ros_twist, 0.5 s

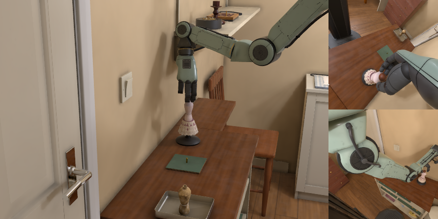R 622 -138 212, 11 -32 -94, -28 90 -34, 34, tips 19 29 148, 31 83 150, 8 83 150, -13 48 79. Camera 219 1504 713, 28 -90 -32, -95 -30 1

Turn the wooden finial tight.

twist: {linear: {x: 0.000, y: 0.000, z: 0.000}, angular: {x: 0.00, y: 0.01, z: 0.02}}
gripper: {position: 0.019}
thumb: {thumb_x: 0.000, thumb_y: 0.016, thumb_z: 0.000}
index: {index_x: 0.000, index_y: -0.019, index_z: 0.000}
middle: {middle_x: 0.000, middle_y: -0.019, middle_z: 0.000}
ring: {ring_x: 0.000, ring_y: 0.000, ring_z: 0.000}
